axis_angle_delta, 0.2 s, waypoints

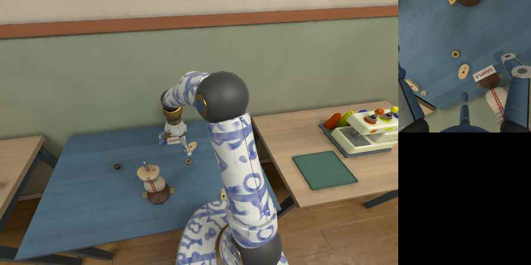R 505 165 177, 0 0 -100, 90 44 0, 142, tips 0 -111 127, 60 34 146, -60 34 146. Base. Camera 17 139 803, 65 -10 -76, -15 -99 0

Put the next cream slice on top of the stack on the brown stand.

position: 2.7 -3.0 -3.7; rotation: 0.00 -0.05 1.00 4.7; thumb: 0.0 0.0 0.0; index: 0.0 0.0 0.0; middle: 0.0 0.0 0.0
